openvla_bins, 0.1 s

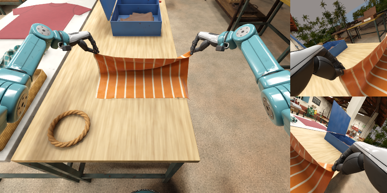R 223 -213 675, -40 42 81, -36 -89 28, 0, tips 11 50 122, 20 39 121, 3 51 127. L -234 -216 675, 40 41 82, -37 89 -27, 0, tips 13 -43 123, 21 -48 125, 4 -46 125. Base. Head 0 52. Camera 563, 0 -61 -79

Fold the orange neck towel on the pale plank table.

128 134 126 130 128 129 1 128 128 128 128 128 128 128 128 128 128 134 126 130 128 127 0 128 128 128 128 128 128 128 128 128 128 128 128 128 128
